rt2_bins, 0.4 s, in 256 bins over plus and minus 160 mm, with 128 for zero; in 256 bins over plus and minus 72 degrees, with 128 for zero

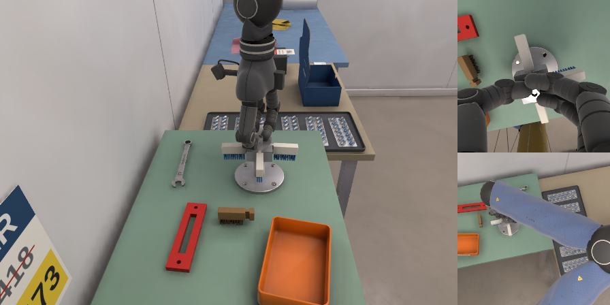R 570 -551 979, 1 1 -100, -64 -76 -1, 0, tips 0 -13 159, 15 -2 154, -15 15 161. Base. Camera 767 -34 1360, -21 -78 -59, -96 29 -5

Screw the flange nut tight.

0 124 125 128 129 129 53 255 128 128 128 128 128 128 128 128 128 128 128 128
